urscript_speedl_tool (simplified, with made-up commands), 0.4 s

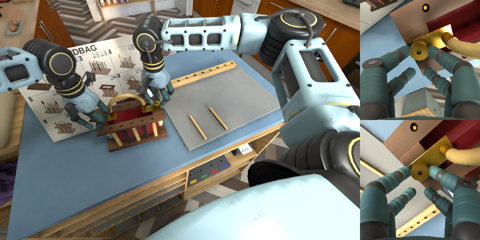R -74 413 390, 0 100 0, -93 0 36, 21, tips 18 -18 133, 19 19 132, -19 14 131, -19 -14 131. L -265 412 295, 0 100 1, 99 0 -12, 20, tips 18 17 133, 19 -20 133, -19 -14 131, -19 14 131. Base. Head -31 54. Camera 559, 0 81 59, 100 0 0

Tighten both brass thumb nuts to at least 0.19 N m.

right: speedl(in_tool([0.000, 0.000, 0.001, 0.00, 0.01, 0.03]), a=5)
right: rq_move(247)
right: set_thumb([0.000, 0.047, -0.030])
right: set_index([0.000, -0.073, -0.049])
right: set_middle([0.000, -0.069, -0.045])
right: set_ring([0.000, 0.068, -0.045])
left: speedl(in_tool([0.000, -0.003, 0.001, 0.00, 0.00, 0.05]), a=5)
left: rq_move(249)
left: set_thumb([0.000, -0.060, -0.039])
left: set_index([0.000, 0.088, -0.068])
left: set_middle([0.000, 0.085, -0.063])
left: set_ring([0.000, -0.085, -0.063])
set_base([0.000, 0.000, 0.000])
set_head([0.00, 0.00])
